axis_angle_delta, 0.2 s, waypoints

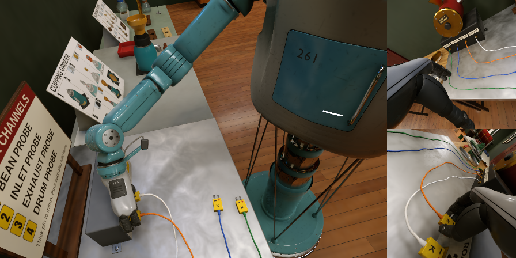R 572 -210 53, 6 -3 -100, 50 87 0, 19, tips 19 31 124, 21 65 126, 4 64 125. L 427 222 246, 0 0 -100, -100 0 0, 96, tips 15 12 123, 21 -106 124, 4 -106 125. Base. Camera 595 96 600, -46 -53 -72, -69 72 -9

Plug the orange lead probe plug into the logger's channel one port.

right position: -0.2 0.1 0.0; rotation: -0.06 -0.12 -0.99 4.2; gripper: 0.3; thumb: -0.4 2.5 -1.0; index: -0.1 -2.0 -0.7; middle: 0.0 -0.9 -0.4
left position: 0.1 -0.1 -0.1; rotation: 0.48 0.87 0.07 0.1
base: 0.0 0.0 0.0
